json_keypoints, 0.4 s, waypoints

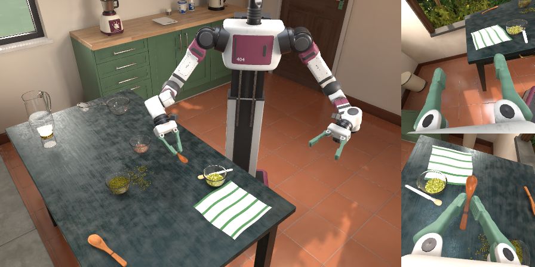R 534 -290 177, 57 51 -64, 66 -75 0, 8. L 469 298 176, 69 -63 -36, -68 -73 0, 100. Camera 1538 -83 963, -82 -9 -57, -10 99 -1
{"right": {"points": [465.6, -350.6, 253.9, 525.2, -279.3, 176.7, 543.6, -300.2, 176.7]}, "left": {"points": [386.2, 374.2, 219.5, 427.9, 254.2, 176.3, 509.3, 342.3, 176.7]}}

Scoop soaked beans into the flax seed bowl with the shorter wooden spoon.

{"right": {"points": [469.9, -306.1, 252.5, 510.4, -243.3, 157.8, 529.5, -259.9, 158.3]}, "left": {"points": [394.6, 327.5, 213.3, 427.6, 211.0, 163.9, 507.4, 277.4, 170.2]}}
